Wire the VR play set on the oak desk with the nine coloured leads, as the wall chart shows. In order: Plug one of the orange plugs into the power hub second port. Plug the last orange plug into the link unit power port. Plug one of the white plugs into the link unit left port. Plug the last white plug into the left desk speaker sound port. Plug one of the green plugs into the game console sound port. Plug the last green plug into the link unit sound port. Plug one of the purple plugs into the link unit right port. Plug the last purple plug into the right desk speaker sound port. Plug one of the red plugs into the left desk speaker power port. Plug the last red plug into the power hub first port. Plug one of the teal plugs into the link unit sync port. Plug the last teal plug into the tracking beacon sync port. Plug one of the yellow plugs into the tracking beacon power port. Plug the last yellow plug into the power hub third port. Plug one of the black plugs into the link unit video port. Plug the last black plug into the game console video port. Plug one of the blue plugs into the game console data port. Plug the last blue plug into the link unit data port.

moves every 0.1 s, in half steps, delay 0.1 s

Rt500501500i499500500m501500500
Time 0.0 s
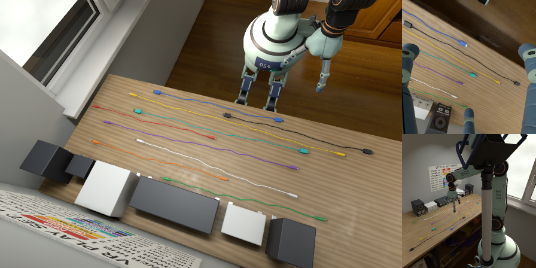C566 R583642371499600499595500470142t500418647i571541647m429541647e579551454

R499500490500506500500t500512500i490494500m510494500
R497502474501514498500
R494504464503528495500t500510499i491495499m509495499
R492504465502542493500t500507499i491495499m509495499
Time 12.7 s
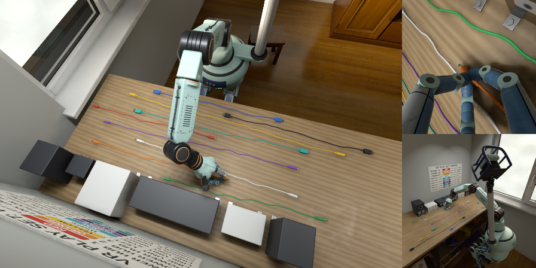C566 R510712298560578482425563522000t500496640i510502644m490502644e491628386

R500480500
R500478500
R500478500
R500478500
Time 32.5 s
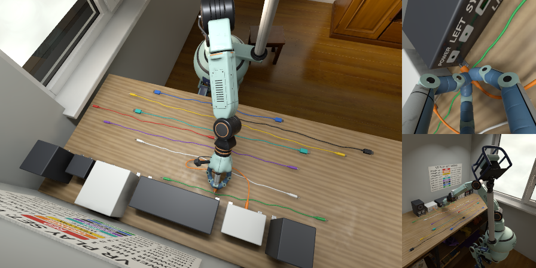C566 R504706286484576436519565573000t500496641i510502643m490501644e508610398

R494500481
R496500487
R497498488499500502500
R497498490
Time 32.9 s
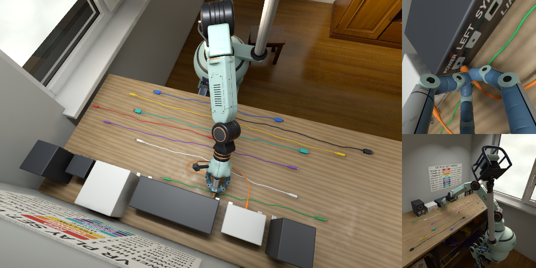C566 R503706283484575436519566573000t500496640i510502643m490501644e508612396

R497498490
hold
hold
R499500496
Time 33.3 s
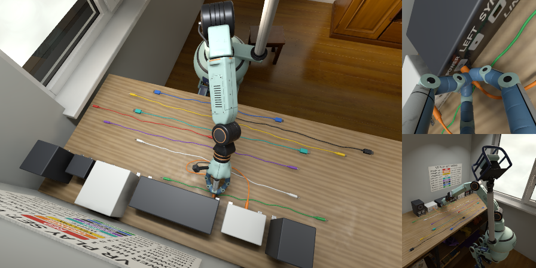C566 R503705282483575436518566573000t500497640i510503644m490501644e508612396

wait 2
R498500494
R497500490
R497500488
R495500489t500514490
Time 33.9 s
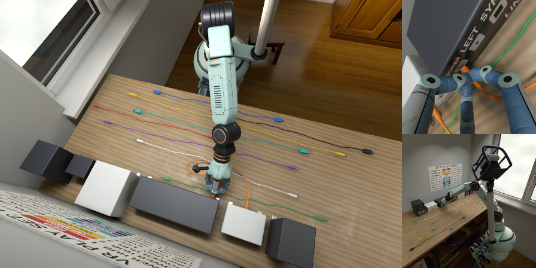C566 R503705282483575436518566573000t500498640i510503644m490502644e508613395

R496500493t500507495i478490484m523491483
R497500497t500493503i494498497m507500496
R499500504492502502500t500483507i506505503m494507502
R501502510485502504500t500484506i509507503m492508503
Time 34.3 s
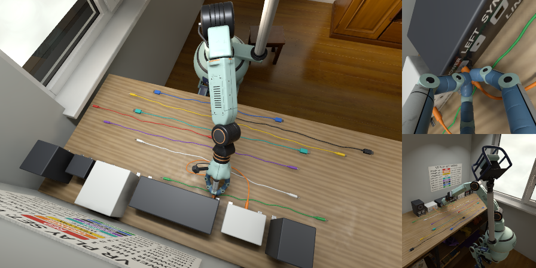C566 R502705282482574435518567571005t500491643i510504644m489503644e508612396

R504506513481502506500i510508503m492509503
R504506513479502506500i505504502
R505506511477502507500i501501500m499502500
R505508511473502508500i499499500m500499500
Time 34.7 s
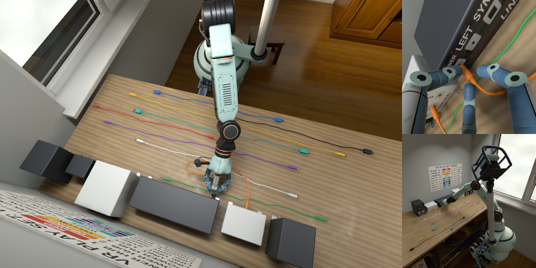C566 R503706284478562425516578560026t500480646i518511647m482511647e509611397

R508508512467504509500t500502500i497498500m502498500
R508508514465504508500t500503499i496497498m504497498
R508508514467502507500t500501500i498499500m501499500
R505506509477500507500m501500500
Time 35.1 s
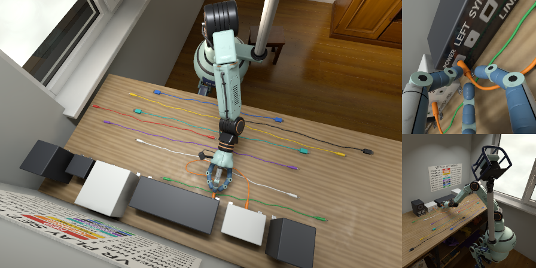C566 R504707287474541413512591540019t500482646i515508646m484509646e511613395

Rm500500501
hold
Rt500502500i498499500m502499500
Rt500504498i494496497m506497497
Rt500501500i498499500m501499500
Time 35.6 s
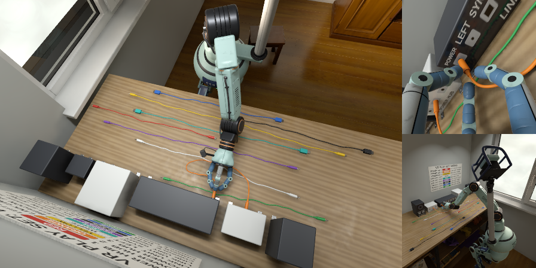C566 R505707287473537411510593536018t500483646i515508647m485509647e511614394

Rt500505498i493496497m507496497
Rt500513494i484491490m516490490
Rt500500501i500500501m499500501
Rt500503499i493497497m506497497
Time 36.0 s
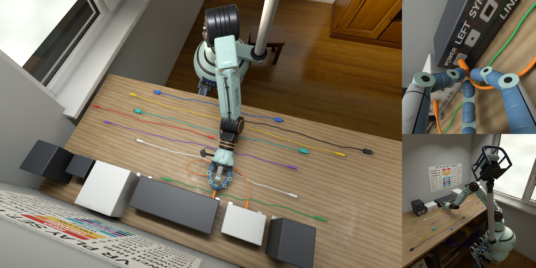C566 R505707287473537411510593536001t500491643i507503643m492503643e511614394

Rt500499501i497500500m502500500
Rt500502499i495498498m504498498
Ri497499499m503499499
Ri496498498m505499498
Rt500502499i494498497m506498497
Rt500503499i493497497m507497497
Rt500501500i497499498m503499499
hold
Ri496499499m504499499
hold
Ri496499498
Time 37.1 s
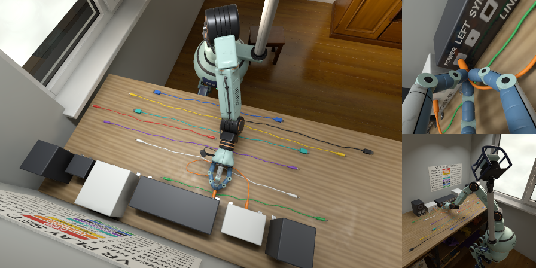C566 R505707287473537411510593536002t500490644i508503645m492504645e511614394

hold
Ri496499498
R499500498500502500500t500501500
R498498494
R497496490
R494496487i495498498m504498498
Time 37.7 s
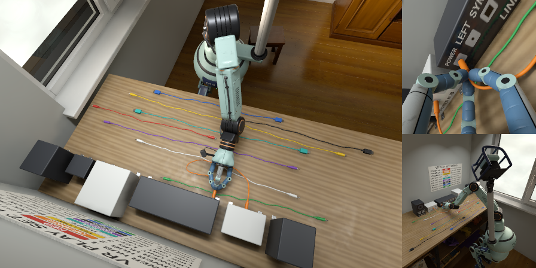C566 R505707287473537411511593536002t500491644i508504645m492504645e511614394

R491498484
R493500481
R492498479
R493500481t500501500
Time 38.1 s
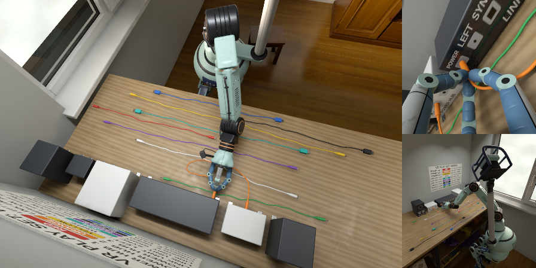C566 R504707285473538411511593536002t500491644i507504645m492505644e511615393

R494498485
Rt500502499i494496497m506497498
Rt500502499i493496497m507496497
Rt500503499i492495496m508495497
Rt500503498i491494495m509494496
R495500489t500501499i494496497m506496497
R496500495t500495501i501500500m499500500
R498500499t500490502i508504501m492504502
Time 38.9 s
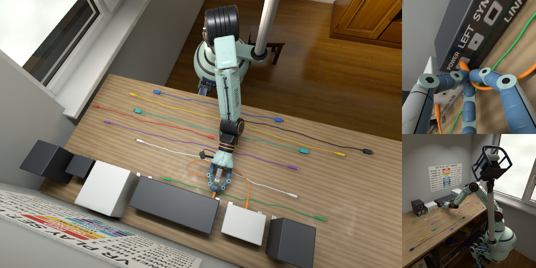C566 R504706285473538411511593536002t500491644i507504644m492505644e511615393

R499500498t500489503i510506502m491505503
R501498502i509505502m491505503
R502492508t500497501m496502501
R504480520501504498500i502501501
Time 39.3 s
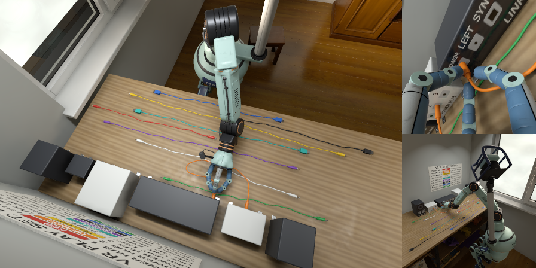C566 R504706285472537411511593536023t500480647i516510646m483510647e511614394

R504468534501510496500
R494456552502524493500
R474452562507538488500
R447460567510552483500
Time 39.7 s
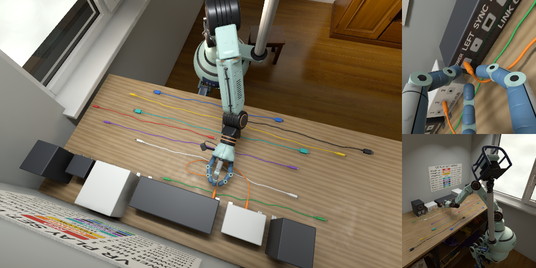C566 R503698294464540416519592535025t500480647i518510647m482510647e512606403

R419472567512560482500t500503500i497498500m502499500
R403484561512562482500t500505498i494497497m505497498
R395492555511564480500t500502500i498499500m501499500
R392496552511564480500t500505498i494496497m506497497
